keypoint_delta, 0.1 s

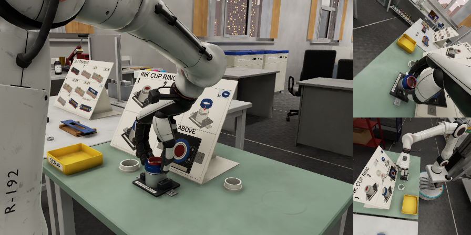R -50 302 688, 2 100 2, -67 0 74, 50, tips 23 31 177, 33 102 178, 9 102 178, -14 61 79, -31 59 72. Camera 371, 0 26 97, 100 -1 0

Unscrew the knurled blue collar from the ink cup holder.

R502501501499500526493500470t500517497i499491498m499492498r500500500l501500500
